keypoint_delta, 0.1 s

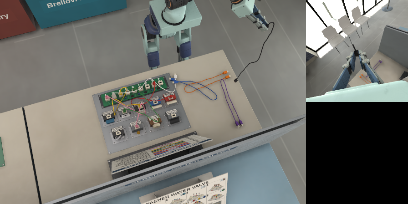R 501 951 735, 74 64 -20, -27 0 -96, 15. Base. Camera 1550, 3 93 37, 100 -3 0

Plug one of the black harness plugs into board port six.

R491500494496500485504500514 B500500500
